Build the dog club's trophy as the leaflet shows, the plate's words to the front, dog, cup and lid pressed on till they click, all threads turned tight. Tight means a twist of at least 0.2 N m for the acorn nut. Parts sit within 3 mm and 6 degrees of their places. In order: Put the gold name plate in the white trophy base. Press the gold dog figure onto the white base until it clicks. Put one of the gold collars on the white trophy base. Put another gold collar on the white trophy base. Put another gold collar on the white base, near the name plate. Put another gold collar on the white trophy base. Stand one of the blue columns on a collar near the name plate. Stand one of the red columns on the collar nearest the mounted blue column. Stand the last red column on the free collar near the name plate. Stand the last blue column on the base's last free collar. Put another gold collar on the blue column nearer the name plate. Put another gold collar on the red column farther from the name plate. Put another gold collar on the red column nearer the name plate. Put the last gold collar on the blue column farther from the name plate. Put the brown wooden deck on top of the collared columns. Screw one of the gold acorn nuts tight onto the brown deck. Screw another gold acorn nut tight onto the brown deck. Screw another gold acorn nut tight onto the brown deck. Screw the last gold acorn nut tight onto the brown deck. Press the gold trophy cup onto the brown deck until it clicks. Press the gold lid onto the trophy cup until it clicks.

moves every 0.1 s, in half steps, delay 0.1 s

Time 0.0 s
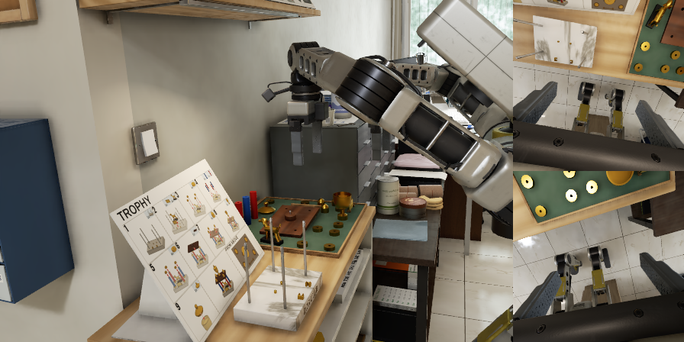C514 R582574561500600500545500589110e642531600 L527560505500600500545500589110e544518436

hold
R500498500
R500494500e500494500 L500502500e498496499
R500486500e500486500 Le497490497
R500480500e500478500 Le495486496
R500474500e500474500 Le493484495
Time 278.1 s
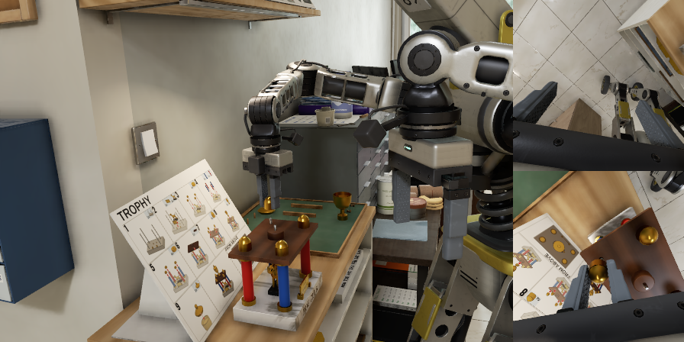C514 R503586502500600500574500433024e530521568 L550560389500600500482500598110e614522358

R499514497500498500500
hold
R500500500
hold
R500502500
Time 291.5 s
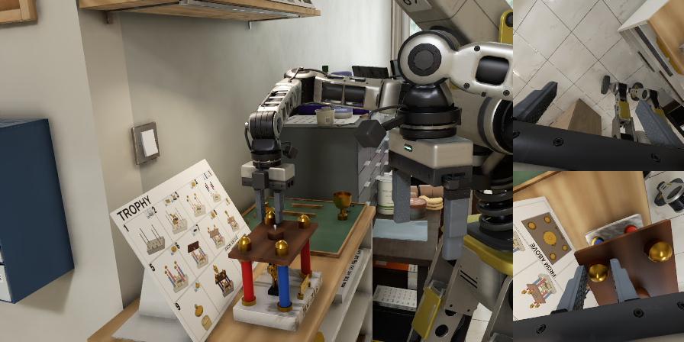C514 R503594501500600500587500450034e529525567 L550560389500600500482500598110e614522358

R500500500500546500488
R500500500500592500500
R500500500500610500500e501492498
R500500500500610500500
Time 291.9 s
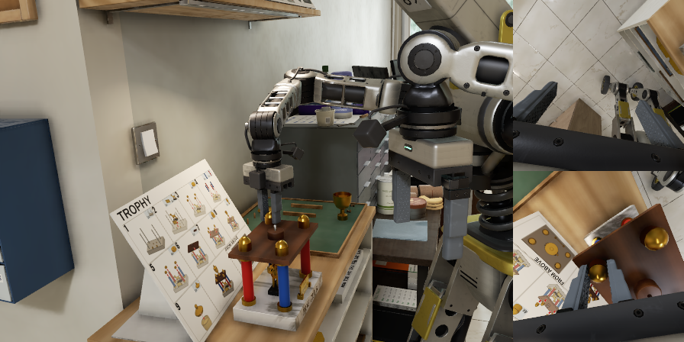C514 R503594501500600500566500425025e529525567 L550560389500600500482500598110e614522358

R500500500500610500495
R500500500500612500500e501492498
R500500500500612500500
R500500500500610500500
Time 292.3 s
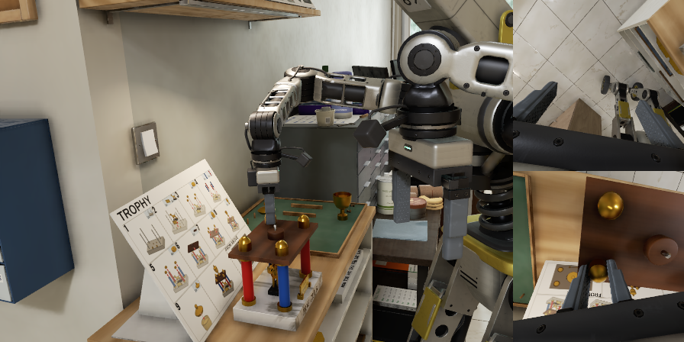C514 R503594501500600500488500401025e529524567 L550560389500600500482500598110e614522358

R500500500500610500500e501490498
R500500500500610500500
R500500500500610500500e501488496
R500500500500612500500
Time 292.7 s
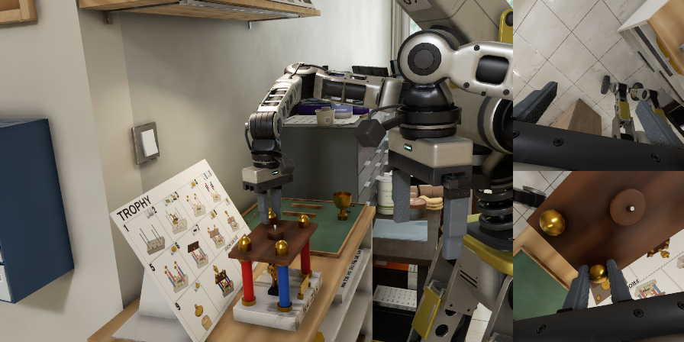C514 R503594501500600500419500442025e529522567 L550560389500600500482500598110e614521358

R500500500500612500500
R500500500500610500500e501486496
R500500500500610500500
R500500500500610500500
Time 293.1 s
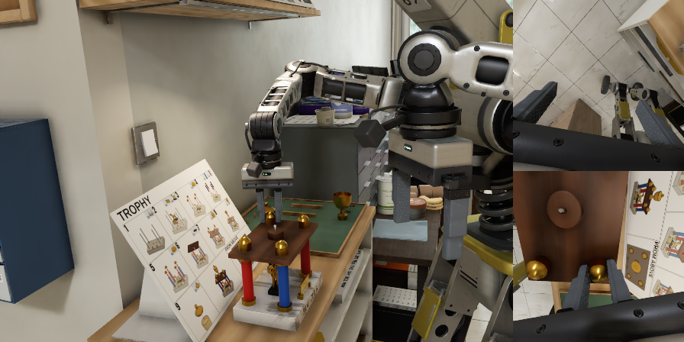C514 R503594501500600500402500522025e529520566 L550560389500600500482500598110e614522358

R500500500500610500500e500490494
R500500500500612500500
R500500500500612500500e502486494
R500500500500610500500
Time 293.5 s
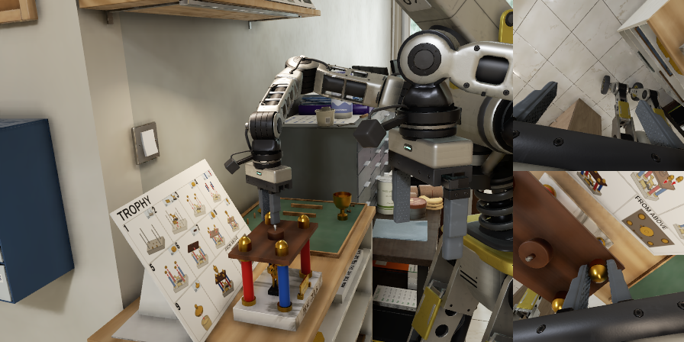C514 R503595501500600500451500587025e529518565 L550560389500600500482500598110e614522358

R500500500500610500500e502486494
R500500500500610500500
R500500500500610500500e503484493
R500500500500612500500
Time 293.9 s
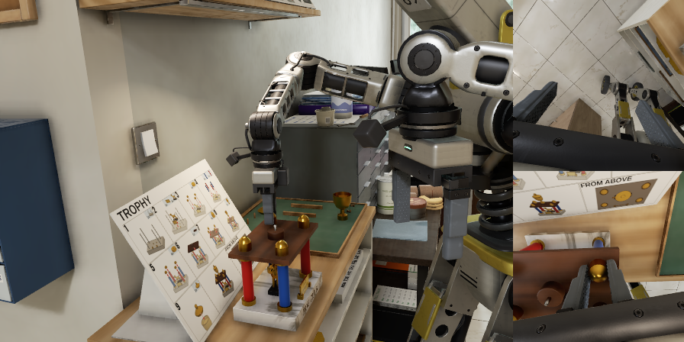C514 R503595501500600500531500595025e530515564 L550560389500600500482500598110e614522358

R500500500500612500500
R500500500500610500500e504480491
R500500500500610500500
R500500500500596500510
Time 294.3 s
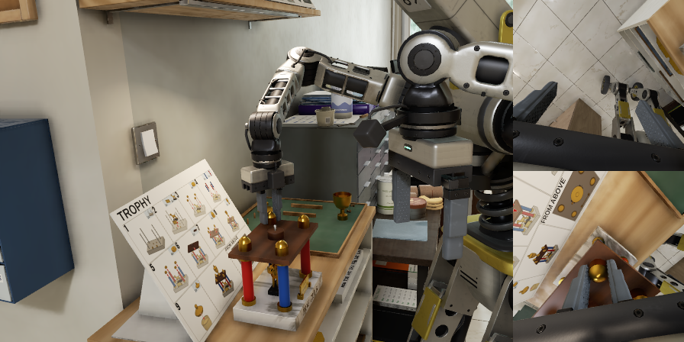C514 R503595501500600500591500541025e531511562 L550560389500600500482500598110e614522358

R500500500500518500509
R500500500500434500500
R500500500500396500500e497512507
R500500500500390500500
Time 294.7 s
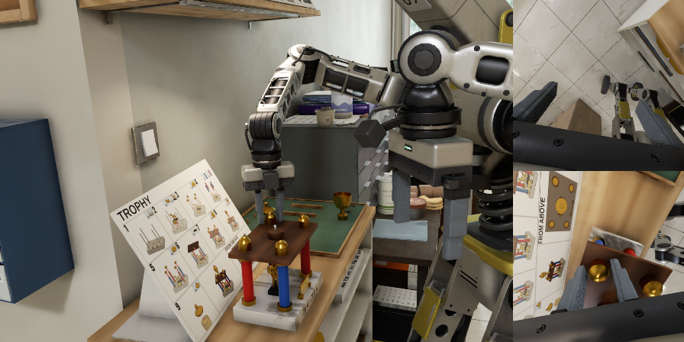C514 R503595501500600500597500526034e530511562 L550560389500600500482500598110e614522358

R500500500500390500500
R500500500500390500500e498514506
R500500500500390500500
R500500500500388500500
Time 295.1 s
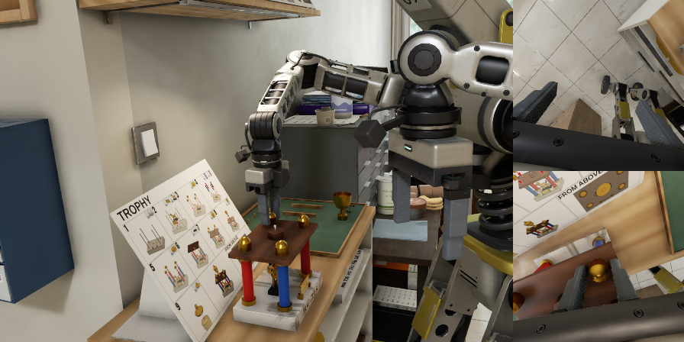C514 R503595501500600500546500589034e530514563 L550560389500600500482500598110e614522358

R500500500500390500500e499510504
R500500500500390500500
R500500500500390500500
R500500500500390500500e499510504
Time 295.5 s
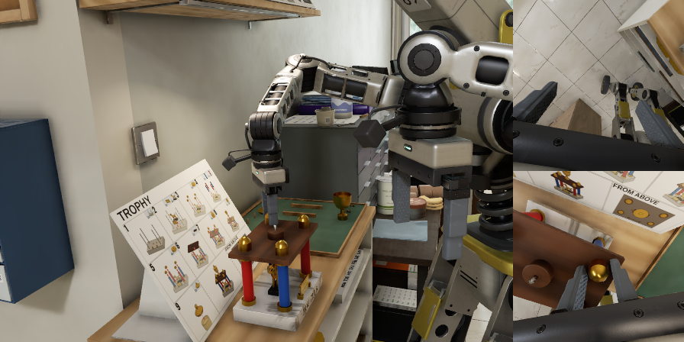C514 R503594501500600500465500594034e530517565 L550560389500600500482500598110e614522358

R500500500500390500500
R500500500500388500500
R500502500500388500500e499508502
R500500500500390500500
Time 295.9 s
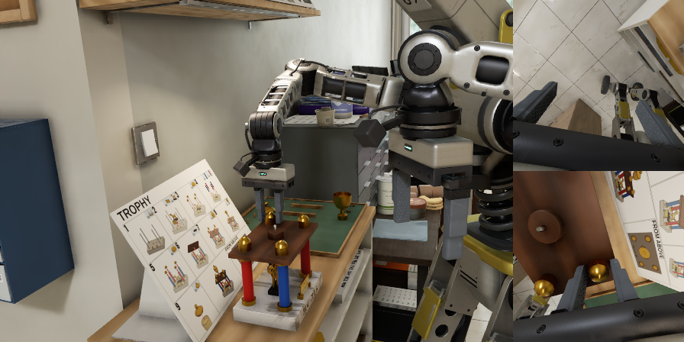C514 R503594501500600500407500537034e529520566 L550560389500600500482500598110e614522358

R500498500500390500500
R500500500500390500500e499506502
R500502500500390500500
R500500500500390500500
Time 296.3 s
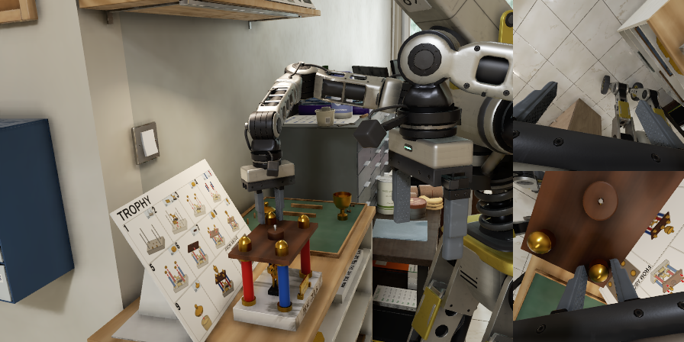C514 R503594501500600500410500456034e529522566 L550560389500600500482500598110e614522358

R500500500500390500500e499506502
R500500500499390502500
R500500500499388502500
R502500501500388500500e499508502
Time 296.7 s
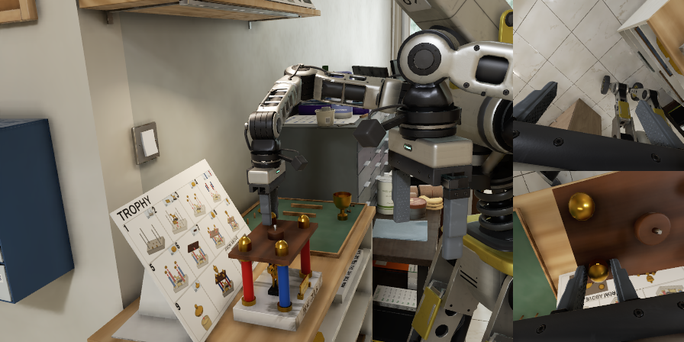C514 R503594501500600500472500404034e529523567 L550560389500600500482500598110e614522358

R500500500500390500500
R500500500500390500500e500502500
R500500500500390500500
R500500500500398500500
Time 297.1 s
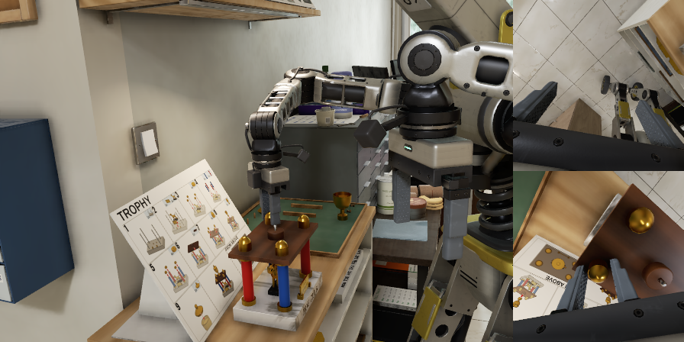C514 R503595502500600500553500415034e529525567 L550560389500600500482500598110e614522358

R500500500500436500500
hold
R500500500500496500500
hold
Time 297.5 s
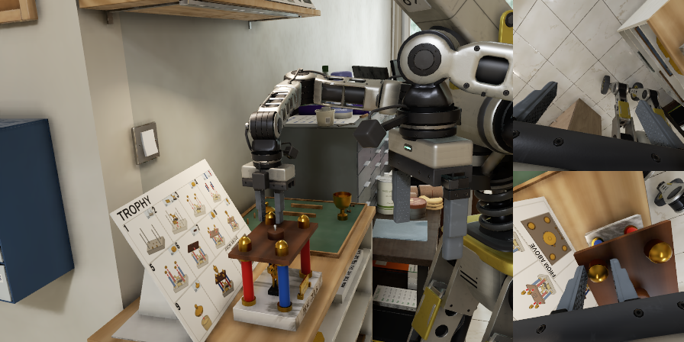C514 R504594501500600500587500450034e529526568 L550560389500600500482500598110e614522358

hold
R498500499500548500488e501490498
R498500499500594500500
R500500500500610500500
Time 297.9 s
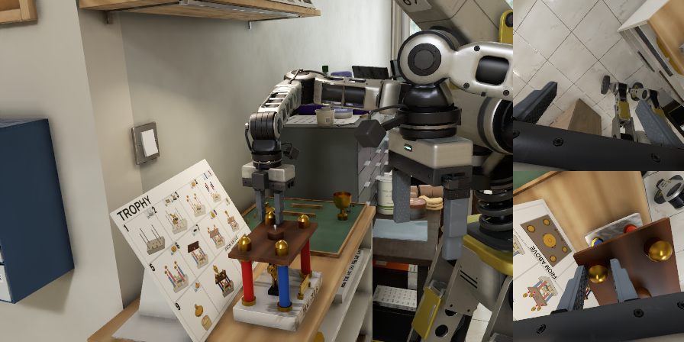C514 R503595501500600500579500439034e529526567 L550560389500600500482500598110e614522358

R500500500500610500500e501492498
R500500500500610500500
R500500500500610500495
R500500500500610500500e501490498
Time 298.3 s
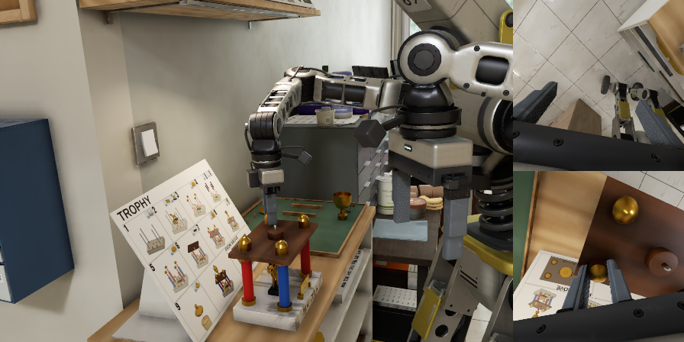C514 R503595501500600500509500400025e529524567 L550560389500600500482500598110e614522358

R500500500500610500500
R500500500500612500500
R500500500500612500500e501492498
R500500500500610500500
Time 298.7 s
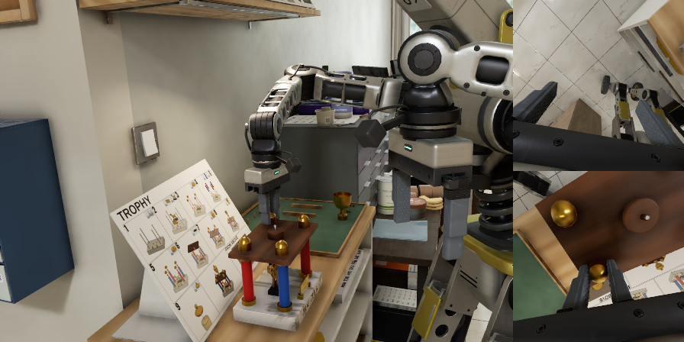C514 R503595501500600500432500427025e529523567 L550560389500600500482500598110e614522358

R500500500500610500500e500488494
R500500500500610500500
R500500500500610500500
R500500500500612500500e500488494
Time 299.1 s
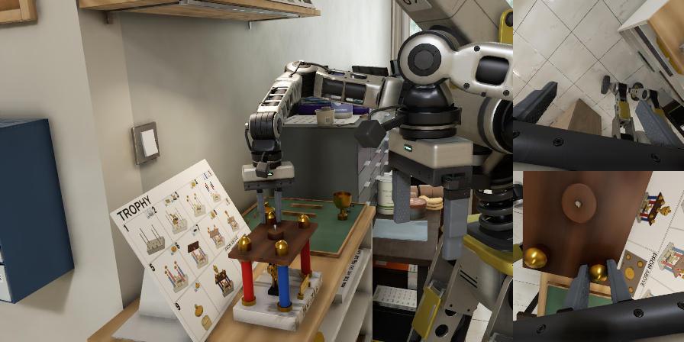C514 R503595501500600500400500501025e529521566 L550560389500600500482500598110e614522358

R500500500500612500500
R500500500500610500500
R500500500500610500500e501486492
R500500500500610500500
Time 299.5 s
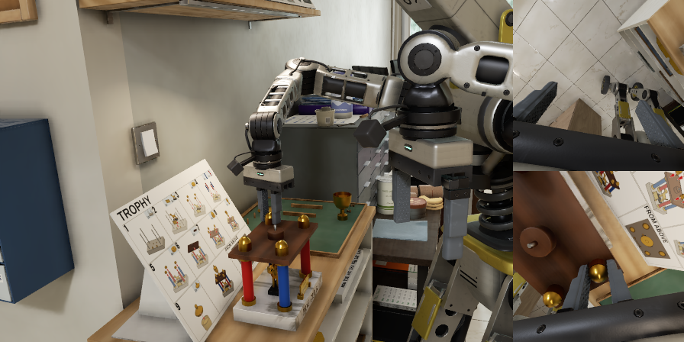C514 R503595501500600500434500575025e529519565 L550560389500600500482500598110e614522358

R500500500500610500500
R500500500500612500500e502486494
R500500500500612500500
R500500500500610500500
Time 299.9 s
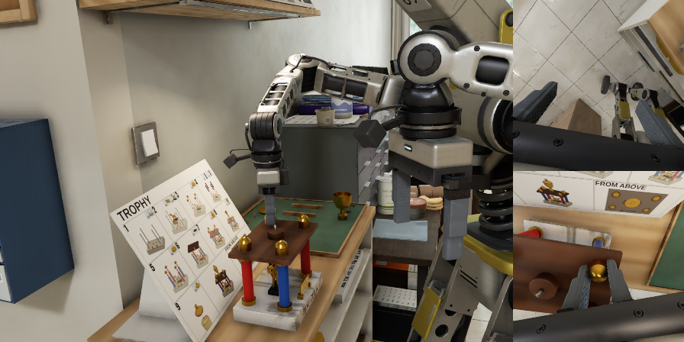C514 R503595501500600500511500599025e530516564 L550560389500600500482500598110e614522358

R500500500500610500500e503484493
R500500500500610500500
R500500500500610500500
R500500500500612500500e504482491
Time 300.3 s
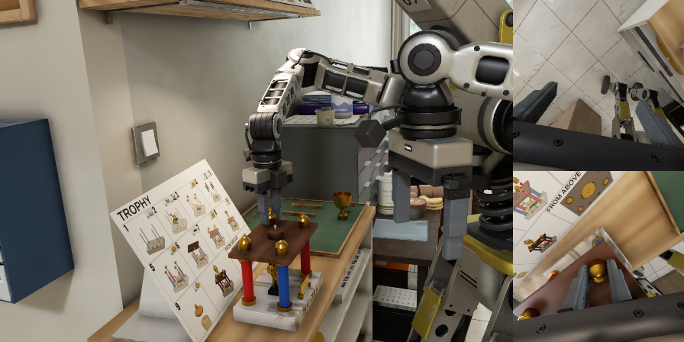C514 R503595501500600500581500559025e530513563 L550560389500600500482500598110e614522358

R500500500500596500510
R500500500500520500509
R500500500500440500500
R499500502500402500500e497512507
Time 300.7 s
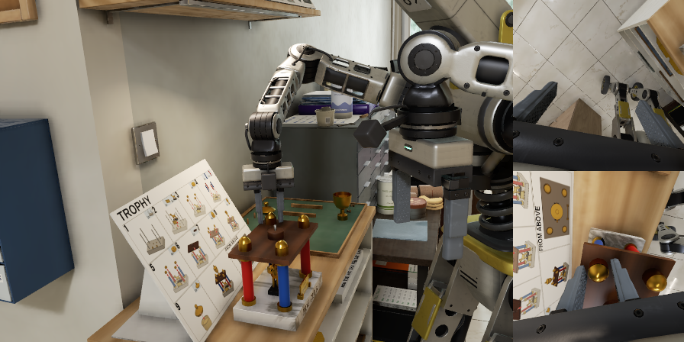C514 R503595501500600500600500508034e531511561 L550560389500600500482500598110e614522358

R500500500500394500500
R500500500500394500500
R500500500500396500500e498512506
R500500500500396500500
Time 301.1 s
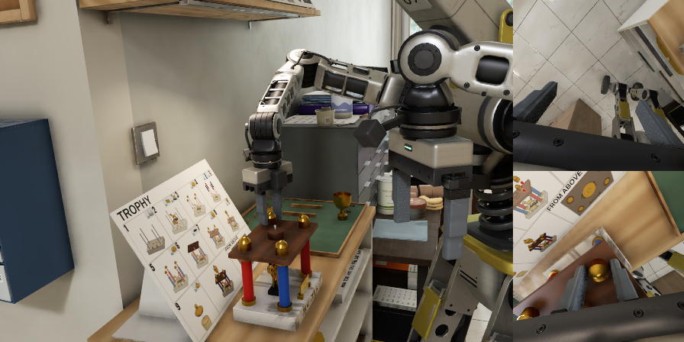C514 R503595501500600500567500575034e530514563 L550560389500600500482500598110e614522358

R500500500500394500500
R500500500500394500500e499510504
R500500500500396500500
R501500498500396500500
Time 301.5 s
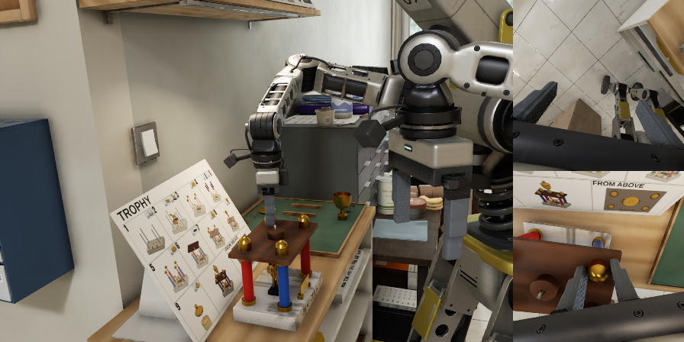C514 R503595502500600500493500600034e530517565 L550560389500600500482500598110e614522358

R500502500500394500500e499512504
R500500500500394500500
R500498500500396500500e499506502
R500500500500396500500
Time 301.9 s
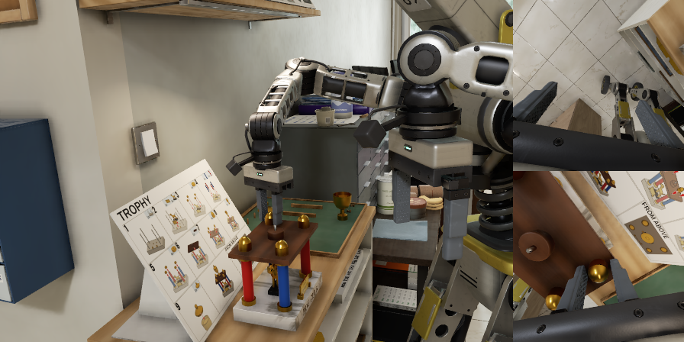C514 R503595501500600500424500565034e529519566 L550560389500600500482500598110e614522358

R500502500500394500500
R500502500500394500500e499508502
R500500500500396500500
R500498500500396500500
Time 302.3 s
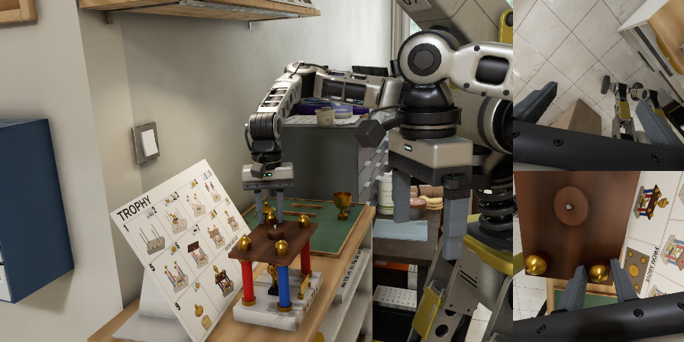C514 R503595501500600500400500492034e529521566 L550560389500600500482500598110e614522358

R500500500500394500500e499506502
R500500500499394502500
R500500500500396500500
R500500500500396500500e500502500
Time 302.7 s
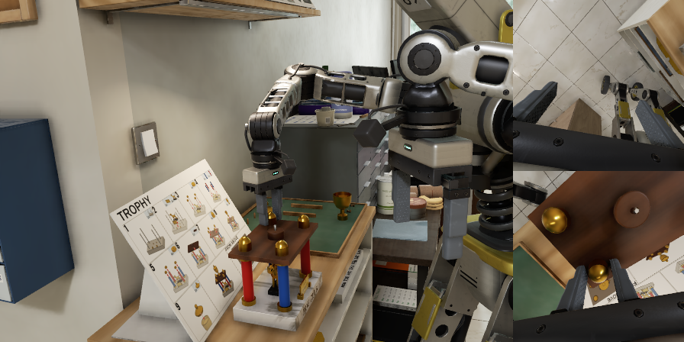C514 R503595501500600500436500423034e529523567 L550560389500600500482500598110e614522358

R500500500500394500500
R502500501500394500500
R500500500500410500486
R500500500500482500500e500498500
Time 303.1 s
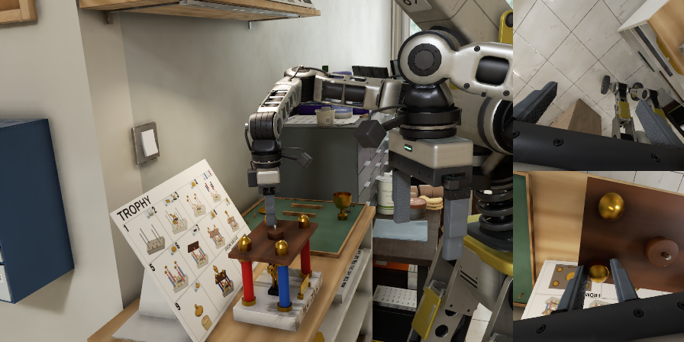C514 R504595501500600500510500400034e529525567 L550560389500600500482500598110e614522358

R500500500500560500500
R500500500500596500500
R500500500500602500500e501492498
R500500500500602500500
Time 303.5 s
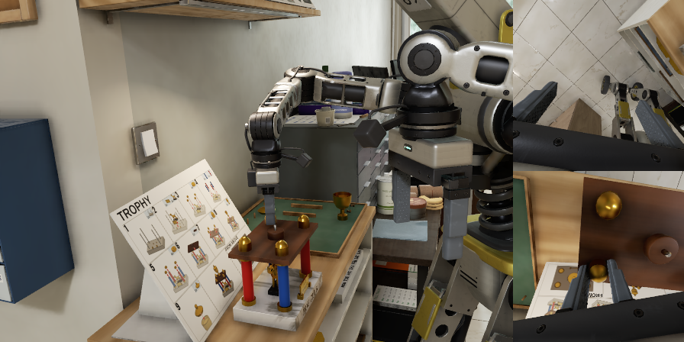C514 R503595501500600500486500401026e529524567 L550560389500600500482500598110e614522358

R500500500500602500490
R500500500500602500500e501492498
R500500500500602500500
R500500500500604500500e501488496
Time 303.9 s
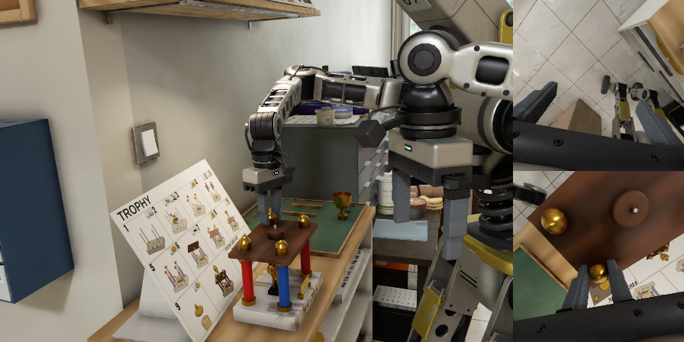C514 R503595501500600500421500438026e529523567 L550560389500600500482500598110e614522358

R500500500500604500500
R500500500500602500500
R500500500500602500500e501486496
R500500500500602500500
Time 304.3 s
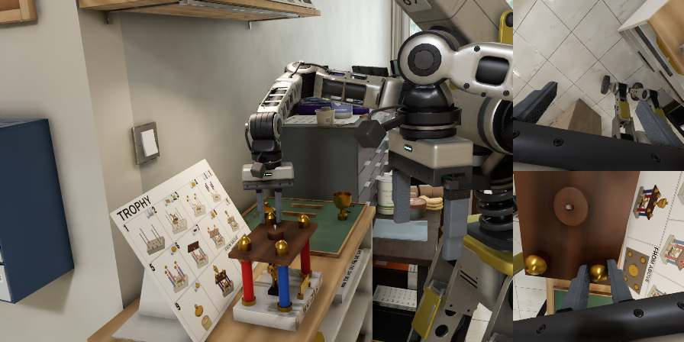C514 R503595501500600500401500511026e529521566 L550560389500600500482500598110e614522358

R500500500500602500500
R500500500500602500500
R500500500500602500500e500490494
R500500500500602500500
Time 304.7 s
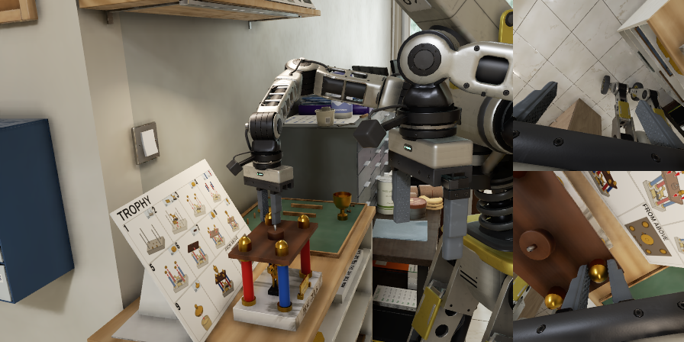C514 R503595501500600500436500577026e529519566 L550560389500600500482500598110e614522358

R500500500500602500500e501486492
R500500500500604500500
R500500500500604500500
R500500500500602500504e502486494
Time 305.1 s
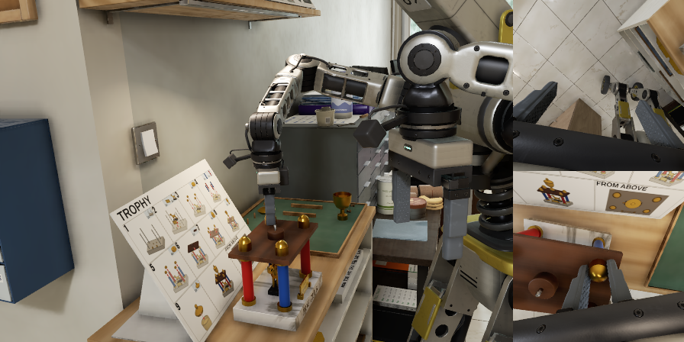C514 R503595501500600500508500600025e530516564 L550560389500600500482500598110e614522358

R500500500500604500500
R500500500500606500500e503484493
R500500500500598500490
R500500500500560500490
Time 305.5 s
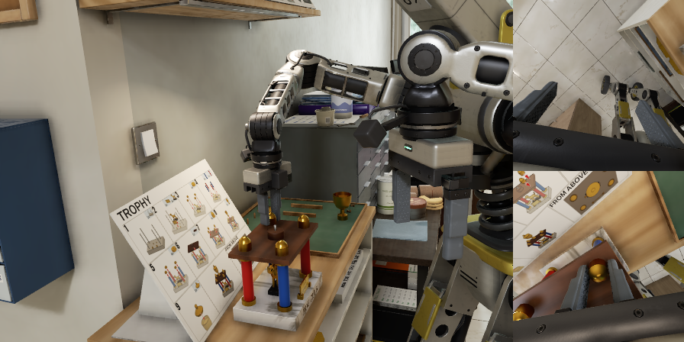C514 R503595501500600500575500566027e530513563 L550560389500600500482500598110e614522358

R499500502500522500490
hold
R500500500
hold
R500500500500500500504
hold
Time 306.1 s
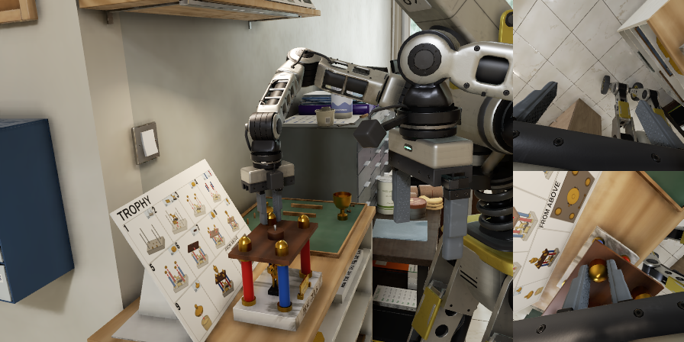C514 R503595501500600500590500543024e530513562 L550560389500600500482500598110e614522358

hold
R500500500500528500500
R500500500500554500500
R500500500500542500500e502488494
R500500500500516500490
